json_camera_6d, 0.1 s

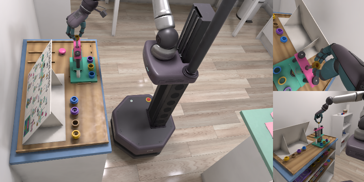R -301 -277 1188, -20 56 81, -74 45 -50, 20, tips 15 27 124, 23 63 125, 6 63 126, -10 42 56, -22 42 51. Base. Camera 1116, 17 -58 -79
{"arm": {"position": [-0.301, -0.277, 1.188], "rotation": [0.640, 0.699, -0.320, -0.741, 0.450, -0.498], "gripper": 0.020, "thumb": [0.015, 0.027, 0.124], "index": [0.023, 0.063, 0.125], "middle": [0.006, 0.063, 0.126], "ring": [-0.010, 0.042, 0.056], "little": [-0.022, 0.042, 0.051]}, "base": [0.000, 0.000, 0.000]}

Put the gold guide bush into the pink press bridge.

{"arm": {"position": [-0.302, -0.273, 1.193], "rotation": [0.638, 0.704, -0.311, -0.741, 0.450, -0.499], "gripper": 0.006, "thumb": [0.015, 0.039, 0.121], "index": [0.022, 0.057, 0.124], "middle": [0.006, 0.058, 0.124], "ring": [-0.011, 0.042, 0.056], "little": [-0.021, 0.042, 0.051]}, "base": [0.000, 0.000, 0.000]}
